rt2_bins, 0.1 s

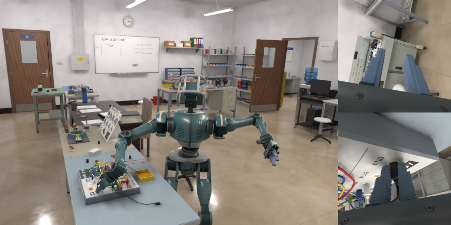R 544 -516 65, -17 -62 -76, 96 -27 1, 12. L 397 504 233, 94 0 -35, -34 -20 -92, 30. Base. Camera 1821 -38 846, -97 -6 -23, -7 100 2

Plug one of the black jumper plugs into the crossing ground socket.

0 128 128 128 128 128 128 255 128 128 128 128 128 128 186 128 128 128
